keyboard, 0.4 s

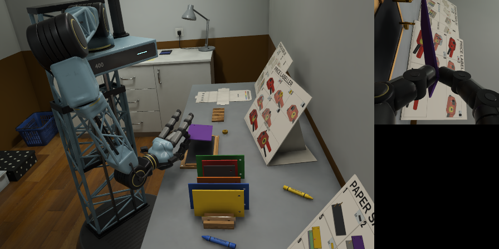R -59 591 1064, 65 1 76, 1 -100 0, 0, tips 0 -12 175, 30 103 173, 0 8 178, -30 103 173. Camera 704, -4 44 90, 100 9 0

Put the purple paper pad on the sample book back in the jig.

> a1 f16 s4
